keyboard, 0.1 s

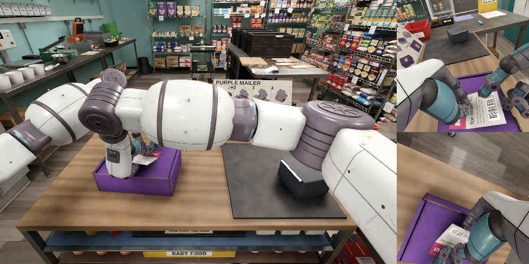R -190 389 479, 7 57 82, -32 79 -53, 13, tips 22 35 153, 23 82 156, 9 54 93. L -177 408 547, -2 93 -37, -100 -5 -7, 0, tips 21 -49 153, 30 -63 154, 6 -60 152. Base. Head 0 31. Camera 512, 0 52 85, 100 0 0

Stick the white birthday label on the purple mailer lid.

R> w1 x1 L> d1 r2
